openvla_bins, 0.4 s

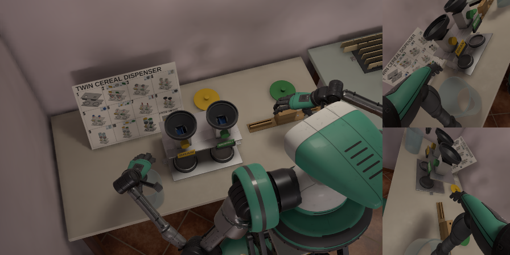R 398 -39 1742, 3 52 86, -95 -25 18, 96, tips 15 -30 113, 22 123 113, 4 124 115, -13 124 110, -29 118 91. L -164 188 1658, 3 50 86, -25 84 -48, 96, tips 15 28 114, 21 -122 114, 4 -122 115, -13 -123 111, -29 -118 91. Base. Camera 2464, -2 -50 -86

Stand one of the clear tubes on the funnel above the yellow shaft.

128 128 128 128 128 128 255 128 128 128 128 128 128 128 128 128 128 128 128 128 128 128 129 138 143 127 127 129 255 128 128 128 128 128 128 128 128 128 128 128 128 128 128 128 128 128 128
